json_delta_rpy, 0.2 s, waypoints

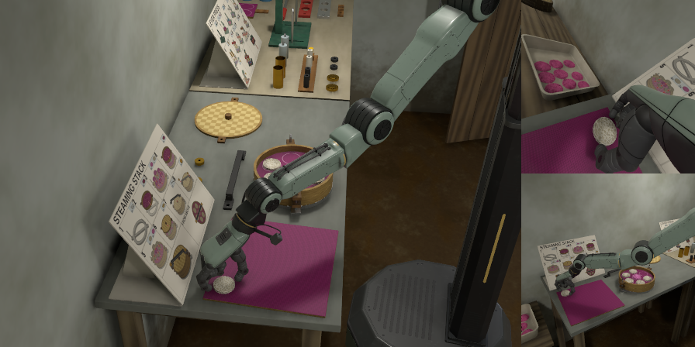R 575 578 19, 0 0 -100, 77 64 0, 40, tips 19 15 141, 19 97 142, 8 52 89, -13 48 80. Base. Camera 176 1644 1214, 22 -77 -60, -96 -27 0

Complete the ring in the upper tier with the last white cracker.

{"arm": {"position": {"x": -0.6, "y": -0.6, "z": -7.9}, "grip": 0.28, "thumb": {"thumb_x": 2.0, "thumb_y": 5.4, "thumb_z": -8.5}, "index": {"index_x": 2.1, "index_y": -5.0, "index_z": -8.5}, "middle": {"middle_x": 0.0, "middle_y": 0.0, "middle_z": 0.1}, "ring": {"ring_x": 0.0, "ring_y": 0.0, "ring_z": -0.6}}}
